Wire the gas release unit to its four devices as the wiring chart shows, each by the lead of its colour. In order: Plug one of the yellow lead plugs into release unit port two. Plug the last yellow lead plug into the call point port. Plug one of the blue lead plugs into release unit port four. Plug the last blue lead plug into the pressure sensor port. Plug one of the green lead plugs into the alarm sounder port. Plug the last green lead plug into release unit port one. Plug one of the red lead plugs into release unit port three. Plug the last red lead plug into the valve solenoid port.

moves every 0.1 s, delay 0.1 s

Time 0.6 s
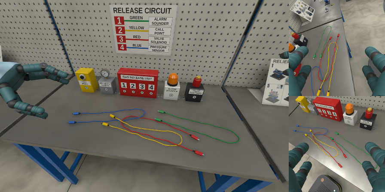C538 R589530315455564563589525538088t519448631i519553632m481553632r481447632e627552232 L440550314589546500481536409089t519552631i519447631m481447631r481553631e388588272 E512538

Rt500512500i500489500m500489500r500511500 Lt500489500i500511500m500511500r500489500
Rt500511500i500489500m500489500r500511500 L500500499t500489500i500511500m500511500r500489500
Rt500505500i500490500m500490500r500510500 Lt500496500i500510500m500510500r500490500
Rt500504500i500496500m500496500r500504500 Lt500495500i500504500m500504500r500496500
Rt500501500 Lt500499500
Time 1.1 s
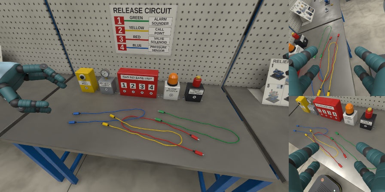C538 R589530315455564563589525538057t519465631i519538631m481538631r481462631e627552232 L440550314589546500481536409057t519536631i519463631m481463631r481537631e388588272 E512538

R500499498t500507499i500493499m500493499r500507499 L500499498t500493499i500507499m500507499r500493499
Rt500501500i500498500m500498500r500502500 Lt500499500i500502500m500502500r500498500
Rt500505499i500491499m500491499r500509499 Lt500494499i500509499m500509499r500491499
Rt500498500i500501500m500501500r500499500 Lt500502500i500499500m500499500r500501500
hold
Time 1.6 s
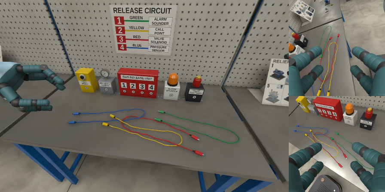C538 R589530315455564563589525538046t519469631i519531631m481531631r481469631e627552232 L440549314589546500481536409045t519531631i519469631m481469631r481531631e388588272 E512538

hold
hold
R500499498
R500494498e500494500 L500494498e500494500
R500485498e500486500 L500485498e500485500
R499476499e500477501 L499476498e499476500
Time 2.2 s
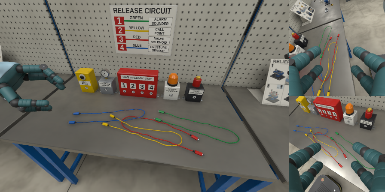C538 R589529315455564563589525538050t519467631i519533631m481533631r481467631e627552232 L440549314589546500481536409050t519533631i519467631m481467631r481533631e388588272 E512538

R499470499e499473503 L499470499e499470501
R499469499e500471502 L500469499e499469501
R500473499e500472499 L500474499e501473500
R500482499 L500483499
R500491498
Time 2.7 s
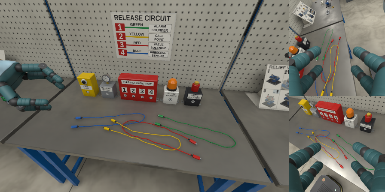C538 R589529315455564563589525538050t519467631i519533631m481533631r481467631e627553232 L440549314589546500481536409050t519533631i519467631m481467631r481533631e388588272 E512538

hold
hold
hold
hold
B501503501
B505510505
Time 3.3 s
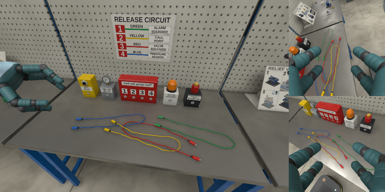C538 R589529315455564563589525538050t519467631i519533631m481533631r481467631e626552232 L440549314589546500481536409050t519533631i519467631m481467631r481533631e388588272 E512538

B509519509
B512527512
B515535516
B519543519
B522549522
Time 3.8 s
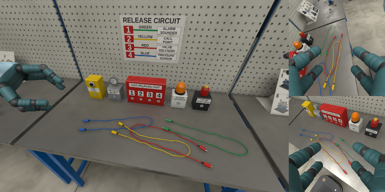C538 R588530315455564563589525538050t519467631i519533631m481533631r481467631e626552233 L439549314589546500481536409050t519533631i519467631m481467631r481533631e387588273 E512538

B524554524
B525558526
B526561528
B527563529
B527564529
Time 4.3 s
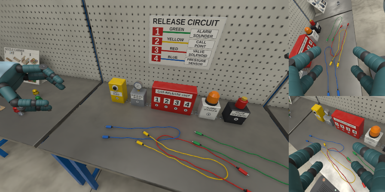C538 R589529315455564563589525538050t519467631i519533631m481533631r481467631e623552235 L440549314589546500481536409050t519533631i519467631m481467631r481533631e384588273 E512538

B527564528
B527562528
B526558527
B523554525
B521549522
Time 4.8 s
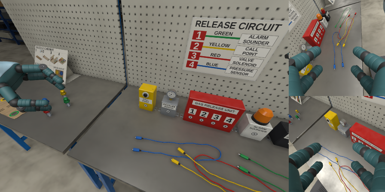C538 R589529315456564563589525538050t519467631i519533631m481533631r481467631e625552234 L440549314589546500481536409050t519533631i519467631m481467631r481533631e386588272 E512538

B519543519
B516536516
B513528513
B509520509
B505512505
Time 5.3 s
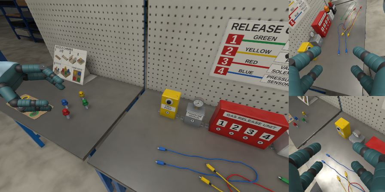C538 R589529315456564563589524538050t519467631i519533631m481533631r481467631e627552231 L440549314589546500481536409050t519533631i519467631m481467631r481533631e389588272 E512538

hold
hold
hold
hold
hold
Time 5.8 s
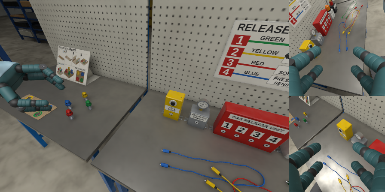C538 R589529315455564563589525538050t519467631i519533631m481533631r481467631e626552232 L440549314589546500481536409050t519533631i519467631m481467631r481533631e388588273 E512538

hold
hold
hold
hold
hold
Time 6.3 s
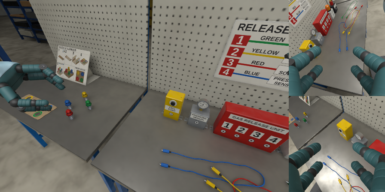C538 R589529315455564563589525538050t519467631i519533631m481533631r481467631e627552232 L440549314589546500481536409050t519533631i519467631m481467631r481533631e388588272 E512538

hold
hold
E488510
E469527
E453541
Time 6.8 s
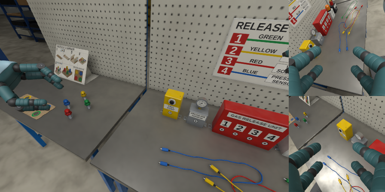C540 R587529317454564562588525540050t519467631i519533631m481533631r481467631e627551235 L438549313589546502483536408050t519533631i519467631m481467631r481533631e387587270 E510539

E454540
hold
hold
hold
hold
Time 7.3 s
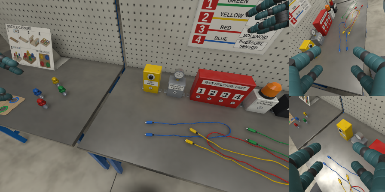C548 R569526333444564553580525555050t519467631i519533631m481533631r481467631e623548259 L424546302587546518500536407050t519533631i519467631m481467631r481533631e382584250 E500548

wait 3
R499500499
R494501499498500504500
R485503499494499510500
R472506498488499518500
R459508497481499527500
R448508494471499537500
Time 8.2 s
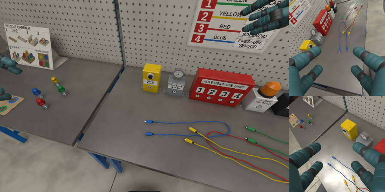C549 R565526333438561549577534554050t519467631i519533631m481533631r481467631e623549260 L424546302587546518500536407050t519533631i519467631m481467631r481533631e382584250 E500548

R440506491460500546500e496520510 Le500500500
R437502490447501555500e495525511
R439497491433502561500e494532510
R448492497417501566500e493536509
R462490508402500570500e493541504
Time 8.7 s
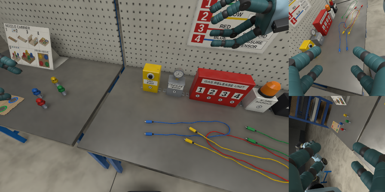C549 R539527329406526520528596506051t519467631i519533631m481534631r481467631e621559264 L424545302587546518500536407050t519533631i519467631m481467631r481533631e382584250 E500548

R479496524387497572500e492545500
R496511543374494575500e491549495
R511538560365490577500e490552488
R520574569358487580500e489554481
R523615567354486584500e488553474
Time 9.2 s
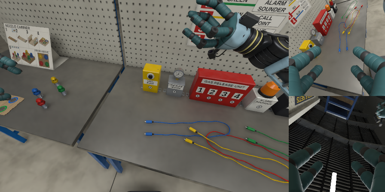C549 R533529343414460532469491405051t519467631i519534631m481534631r481467631e618577262 L424545302587546518500536407050t519533631i519467631m481467631r481533631e382584250 E500548

R519653549353488587500
R521671524364497581500
R530664499386507562500e493535453
R540641478409511540500e496524450
R544614462429509523500e498516449
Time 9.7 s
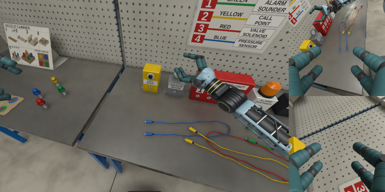C549 R545585359443499582550420533051t519467631i519534631m481534631r481467631e615592246 L424545302587546518500536407050t519533631i519467631m481467631r481533631e382584250 E500548

R542590450443504514500e499509450
R536569442453499510500e499504453
R528552439460496509500e500499457
R521536439467493509500e500495462
R516524444473492509500e501493468
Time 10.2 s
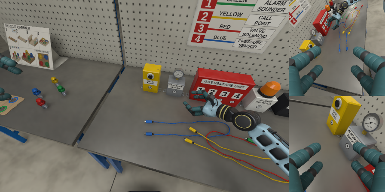C549 R559619340442544568563472572051t519467631i519534631m481534631r481467631e615594228 L424546302587546518500536407050t519533631i519467631m481467631r481533631e382584250 E500548

R511514451479492508500e502492474
R508508460484493507500e502492480
R505503470489494506500e502493486
R503501480
hold
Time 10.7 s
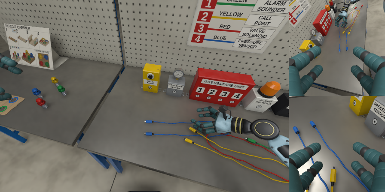C548 R562624324432553551558497581051t519467631i519534631m481534631r481467631e615591221 L424546302587546518500536407050t519533631i519467631m481467631r481533631e382584250 E500548

hold
R500499498499499500500
hold
hold
hold
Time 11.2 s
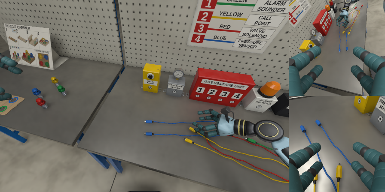C549 R563624321430553548557500582051t519467631i519534631m481534631r481467631e615591220 L424546302587546518500536407050t519533631i519467631m481467631r481533631e382584250 E500548

R501505499501501502500t500505500i500495500m500495500r500505500
R502511499503503504500
R504522499506505508500i500495500m500495500r500505500
R505532499508507511500t500505500i500495500m500495500r500505500
R504539499509507511500t500505500i500495500m500495500r500505500
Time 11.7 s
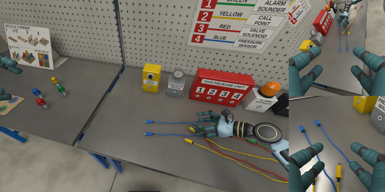C549 R563628321429547552559500581042t519471631i519529631m481529631r481471631e610596216 L424546302587546518500536407050t519533631i519467631m481467631r481533631e382584250 E500548

R503541499507506509500t500502500i500496499m500496499r500504499
R501535499t500509498i500485496m500485496r500515496
R500526499502502503500t500503500i500495499m500495499r500505499
R500515499501501501500t500508498i500488497m500488497r500512497
Rt500497501i500505502m500505502r500495502
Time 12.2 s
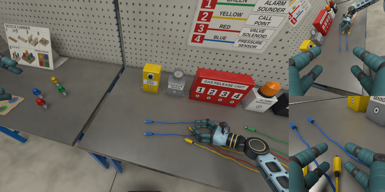C549 R564641322428536559564501577023t519479630i519519629m481519629r481481629e601605214 L424546302587546518500536407050t519533631i519467631m481467631r481533631e382584250 E500548

Ri500506502r500494502
hold
hold
hold
R500500499t500499500m500501500
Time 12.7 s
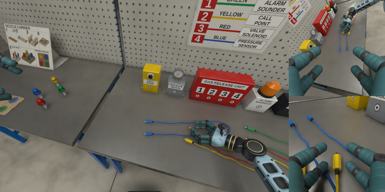C548 R564642322428536560564500577031t519476631i519524631m481523631r481476631e601605214 L424546302587546518500536407050t519533631i519467631m481467631r481533631e382584250 E500548

R501502499
R501504498
R501505499
R500505499
R500500499
hold
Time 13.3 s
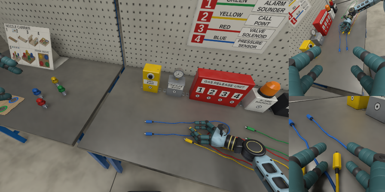C548 R564643322428536560564500577032t519476631i519524631m481524631r481477631e601605215 L424546302587546518500536407050t519533631i519467631m481467631r481533631e382584251 E500548

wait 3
Rr500499500
R501500499t500503500i500496500m500496500r500503500
R502499498t500504500i500495500m500495500r500505500
R503499498501500500500t500504500i500495500
R503499498t500504500i500495500m500495500r500505500
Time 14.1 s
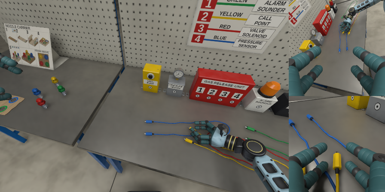C548 R564643321428536560564500577028t519478631i519522631m481521631r481477631e601605214 L424546302587546518500536407050t519533631i519467631m481467631r481533631e382584250 E500548

Rt500504500i500495500m500495500r500505500
Rt500504500i500495500m500495500r500505500
Rt500504500i500495500m500495500r500506500
Rt500504500i500495500m500495500r500506500
Rt500504500i500495500m500495500r500506500
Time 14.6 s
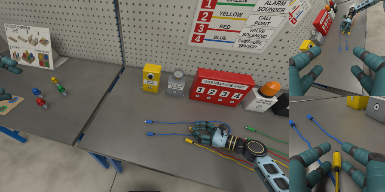C548 R565643321428536560564500577015t519484631i519515631m481515631r481483631e600605214 L424546302587546518500536407050t519533631i519467631m481467631r481533631e382584250 E500548

Rt500504500i500495500m500499500r500502499
Rt500504500i500495500m500500499r500501499
Rt500504500i500495500m500500499
Rt500504500i500495500
Rt500504500i500495500
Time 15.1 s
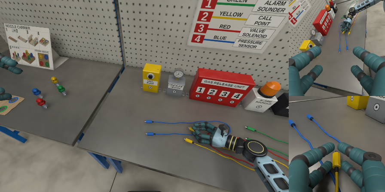C548 R565643321428536560564500577001t519490631i519507631m481514631r481484631e600605214 L424546302587546518500536407050t519533631i519467631m481467631r481533631e382584250 E500548

Rt500504500i500495500
Rt500505500i500494500
Rt500506500
Rt500506500
Rt500504498i500493497m500498499r500503499
R501499499t500511494i500482491m500487495r500514495
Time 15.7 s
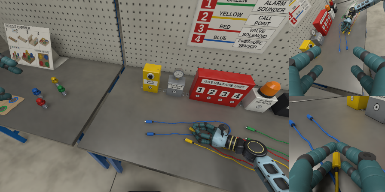C548 R565643321428536560564500577000t519493633i519506634m481514631r481484631e600605214 L424546302587546518500536407050t519533631i519467631m481467631r481533631e382584250 E500548

R501494499t500519489i500471482m500475488r500526488
R501486499499502499500t500525484i500462472m500466480r500535479
R502475501497506497500m500467480
R504465504494511496500t500524485i500463472
R507465508492515494500
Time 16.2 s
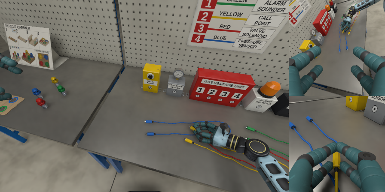C549 R566638321431538562567500574000t519496631i519505633m481511630r481487631e604601212 L424546302587546518500536407050t519533631i519467631m481467631r481533631e382584250 E500548

R509471512489517493500
R511478514488518492500
R512483516487518492500
R513486517488519492500
R514488518488520492500
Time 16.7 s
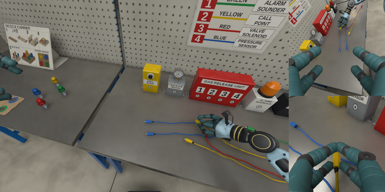C548 R569630326449553567580503559000t519496631i519505633m481511630r481487631e613592215 L424546302587546518500536407050t519533631i519467631m481467631r481533631e382584250 E500548

R516490518490522492500
R518491519493524493500
R520494518497526495500
R520497517501526496500e483524510
R519500516505525498500
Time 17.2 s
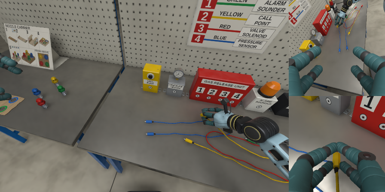C549 R576626334475566571594500534000t519496631i519505633m481511630r481487631e614594222 L424546302587546518500536407050t519533631i519467631m481467631r481533631e382584250 E500548

R518502514509524499500
R517504513512523500500
R516506511514522500500
R515507511515521500500
R515508510516521500500
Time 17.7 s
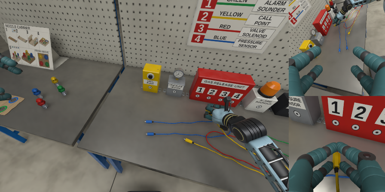C549 R584627340500558582600497502000t519496631i519505633m481511630r481487631e603606222 L424546302587546518500536407050t519533631i519467631m481467631r481533631e382584250 E500548

R514511511515519500500
R512513512514516499500e451524500
R509515512512511499500
R506515511510507499500
R503512507
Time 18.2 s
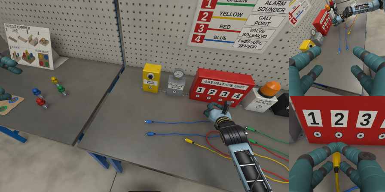C549 R591631346522540589597499477000t519496631i519505633m481511630r481487631e582617221 L424546302587546518500536407050t519533631i519467631m481467631r481533631e382584250 E500548

hold
hold
R501502499
hold
hold
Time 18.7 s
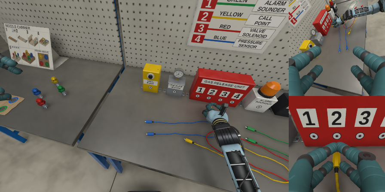C549 R591633347524536590597500475000t519496631i519505633m481511630r481487631e579618221 L424546302587546518500536407050t519533631i519467631m481467631r481533631e382584250 E500548

hold
hold
R502500504501500500500
R504500514
R507500524502500499500
R509500531502500499500
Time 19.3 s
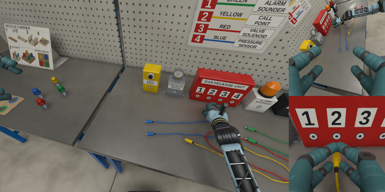C548 R592634350524535591597500475000t519496631i519505633m481511630r481487631e579619225 L424546302587546518500536407050t519533631i519467631m481467631r481533631e382584250 E500548

R509499531
R508499526
R506499520
R505499515
R505499513
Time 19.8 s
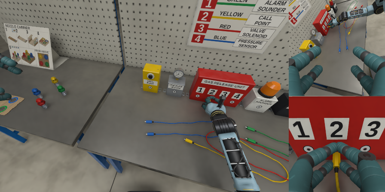C549 R594634360524534591597499475000t519496631i519505633m481511630r481487631e580619233 L424546302587546518500536407050t519533631i519467631m481467631r481533631e382584250 E500548

R504498513
R504499513
R504500510
hold
hold
